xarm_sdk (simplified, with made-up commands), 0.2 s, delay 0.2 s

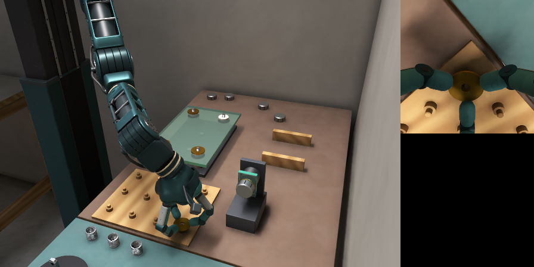R 493 -380 25, 0 0 -100, -96 -27 0, 33, tips 0 -26 136, 21 12 137, -20 12 137. Base. Camera 762 -924 619, -32 80 -51, 94 35 -3
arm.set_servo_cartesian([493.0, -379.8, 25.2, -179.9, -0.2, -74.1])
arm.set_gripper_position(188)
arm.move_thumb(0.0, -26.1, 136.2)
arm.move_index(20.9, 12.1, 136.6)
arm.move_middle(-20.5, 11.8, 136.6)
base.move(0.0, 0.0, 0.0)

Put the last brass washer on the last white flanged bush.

arm.set_servo_cartesian([485.8, -310.5, 54.1, -179.9, 0.0, -68.9])
arm.set_gripper_position(103)
arm.move_thumb(0.0, -21.6, 134.3)
arm.move_index(14.4, 8.1, 132.6)
arm.move_middle(-14.0, 8.3, 132.6)
